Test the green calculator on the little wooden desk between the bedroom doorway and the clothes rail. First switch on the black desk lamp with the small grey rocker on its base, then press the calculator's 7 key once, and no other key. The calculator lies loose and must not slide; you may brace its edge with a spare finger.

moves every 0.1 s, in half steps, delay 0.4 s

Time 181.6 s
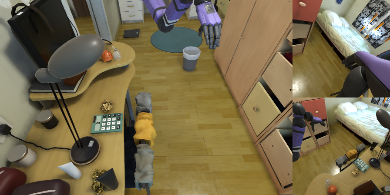C549 R565589407502600499533499406093t515490622i521603619m504605623r487605619l472601598e527601480

hold
Rt507504501i500503499m500501500
Rt534523501i501509496m500510498r500504498
Rt556553489i503523487m500522492r498514493l497504497
Rt552579469i505530479m500531485r497523486l494509493
Rt517588454i504527478m501530481r496529478l491515487
Rt487569459i503515485m501520485r497521483l491515485
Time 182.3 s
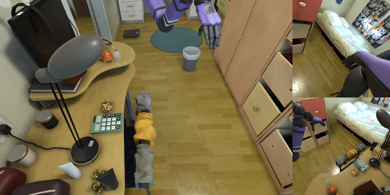C549 R565589407502600499533499406093t516491622i521604619m504605623r487605619l472601598e527601480

Rt481536478i501503497m500511490l495506493
Rt487511495i499495505m500504497r499505494l498502498
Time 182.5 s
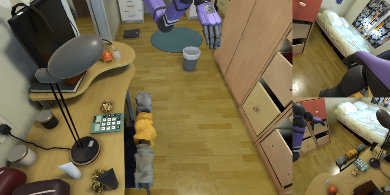C549 R565589407502600499533499406089t547510623i522613615m504615621r487610617l471602598e527601480

Rt495492508i493474521m499486511r499495504l500498502
Rt491478513i491444527m499434522r501456522l501485511
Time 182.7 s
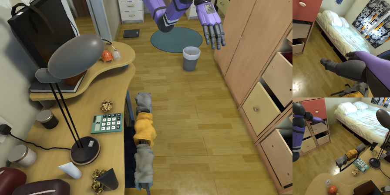C549 R565589407502600499533499406054t579565597i526634600m504636610r485628606l466610592e527601480

Rt481465511i493425519m501403501r506411510l509444516
Rt469457500i497440506m503410474r508404479l516423496
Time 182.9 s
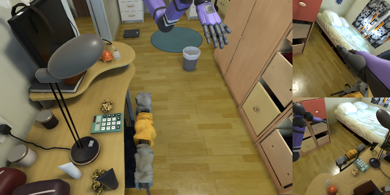C549 R565589407502600499533499406027t564600575i527639594m505645602r483638597l461618584e527601480

Rt472464495i500468498m499449466r506436467l516434479
Rt482477493i500492498m499483481r503475474
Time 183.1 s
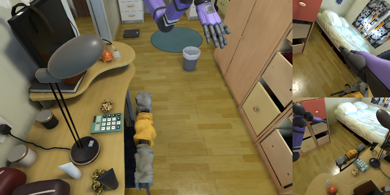C549 R565589407502600499533499406023t559600578i524631602m504644603r483639596l461617585e527601480

Rt491489496i500496499m501495492l507491486
Rt497496497i500495499m501498495r501497492l502497492
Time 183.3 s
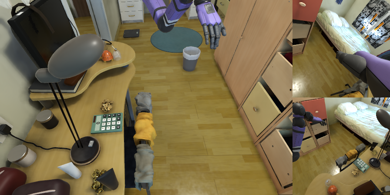C549 R565589407502600499533499406000t551582588i518587623m506588623r484598617l463600597e527601480

Rt506497499
Rt506498499
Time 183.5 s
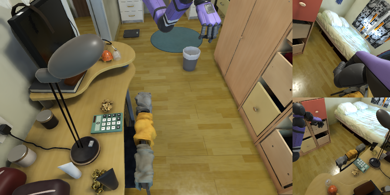C549 R565589407502600499533499406000t531557585i517556621m505541596r490539593l473542590e527601480

Rt506499499
Rt506500499
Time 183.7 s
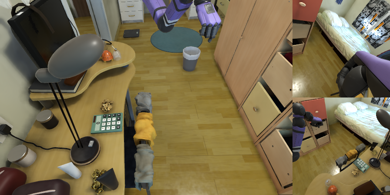C549 R565589407502600499533499406000t524547581i518554620m505538591r491534585l479534577e527601480

Rt506500499
Rt506500499
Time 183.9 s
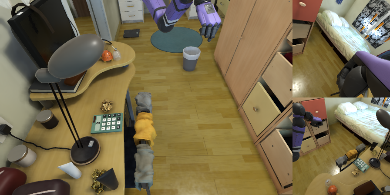C549 R565589407502600499533499406000t524546581i517551620m506536587r491532580l480533573e527601480

Rt506500498
Rt506500498
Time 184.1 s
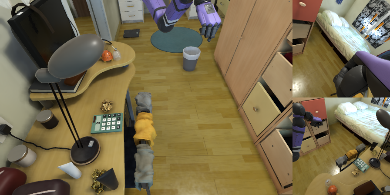C549 R565589407502600499533499406000t529545580i518551620m506536587r491532579l480533572e527601480

Rt506500498
Rt506501498
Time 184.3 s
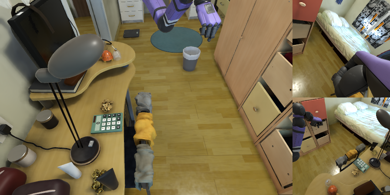C549 R565589407502600499533499406000t533545579i518551620m506536587r491532579l480533572e527601480

Rt506501497
Rt505501497
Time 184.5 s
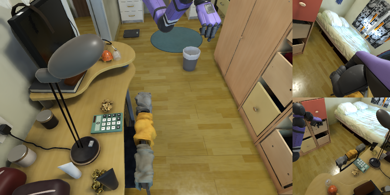C549 R565589407502600499533499406000t536545579i518551620m506536587r491532579l480533572e527601480

Rt505501497
Rt505501496 B504500500
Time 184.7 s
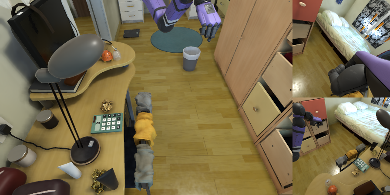C549 R565589407502600499533499406000t540545577i518551620m506536587r491532579l480533572e527601480

Rt505501496 B514500500
Rt505502496 B529500500
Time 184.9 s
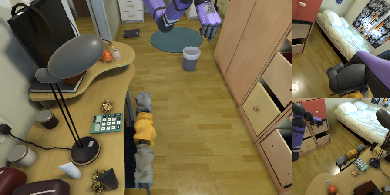C549 R565589407502600499533499406000t544545576i518551620m506536587r491532579l480533572e527601480

Rt504502496 B543500499
Rt504502496 B554500499
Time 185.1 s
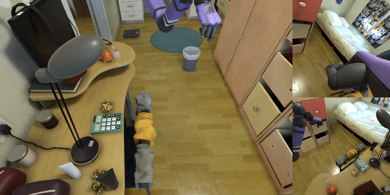C549 R565589407502600499533499406000t547546574i518551620m506536587r491532579l480533572e527601480

Rt504502496 B561500499
Rt504502495 B564500499
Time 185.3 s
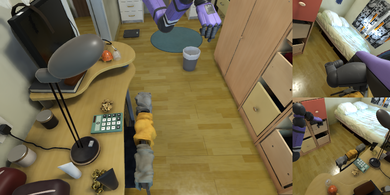C549 R565589405502600499533499406000t550547571i518551620m506536587r491532579l480533572e527601478

Rt503502495 B562500499
Rt503502495 B556501499
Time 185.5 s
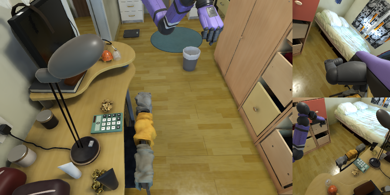C549 R565589396502600499533499406000t553548569i518551620m506536587r491532579l480533572e527601470

Rt503502495 B547501500
Rt503503495 B535500500
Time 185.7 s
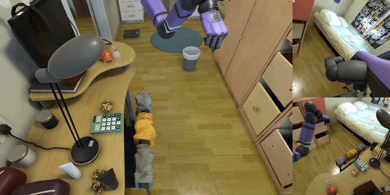C549 R565589384502600499533499406000t555549566i518551620m506536587r491532579l480533572e527601457

Rt502503495 B521500500
Rt502503495
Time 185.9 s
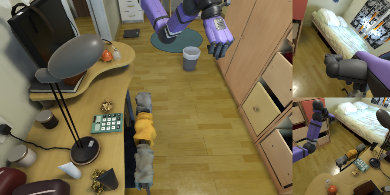C549 R564588370502600499533499406000t558550563i518551620m506536587r491532579l480533572e526601444

Rt501503495
Rt501502496
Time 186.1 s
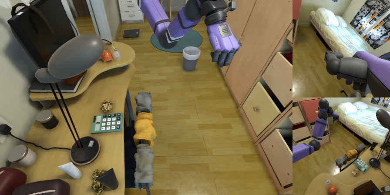C549 R564588360502600499533499406000t559552560i518551620m506536587r491532579l480533572e527601433

hold
hold
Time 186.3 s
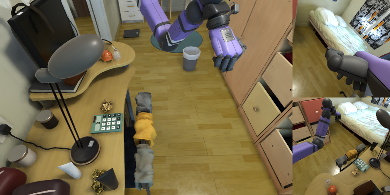C549 R564588354502600499533499406000t561553557i518551620m506536587r491532579l480533572e526601428

Rt500500499
hold
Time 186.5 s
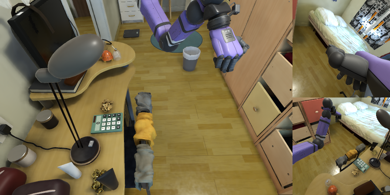C549 R564589355502600499533499406000t562555554i518551620m506536587r491532579l480533572e527601428

hold
R478510492496502496500
